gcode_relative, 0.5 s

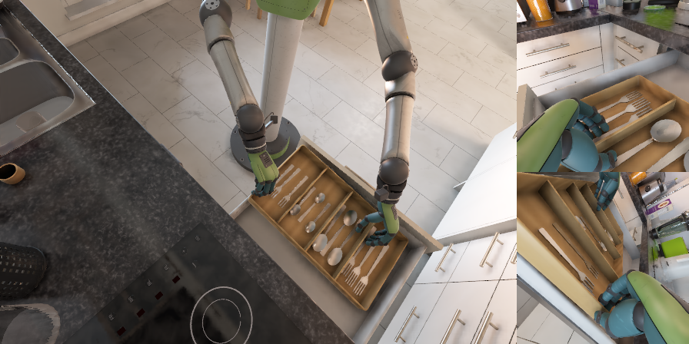R 722 133 100, 31 -15 -94, 43 90 -1, 0, tips 15 43 123, 20 56 125, 5 58 125, -12 60 121, -28 54 109. L 748 491 56, 37 -32 -87, -54 -84 8, 30, tips 16 -24 125, 21 -69 126, 4 -68 125, -13 -69 121, -28 -69 109. Camera 1019 185 801, -44 -9 -90, -32 95 6

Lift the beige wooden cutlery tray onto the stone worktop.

T1 G91 G1 X0.0 Y-0.1 Z0.0
T2 G91 G1 X0.1 Y-0.9 Z-7.0 A0.0 B0.0 C0.0 S11.2
T2 M100 (thumb) -0.6 -7.8 -0.1
T2 M100 (index) 0.0 8.9 0.1
T2 M100 (middle) 0.0 7.9 0.1
T2 M100 (ring) 0.1 7.8 0.0
T2 M100 (little) 0.0 6.9 0.1
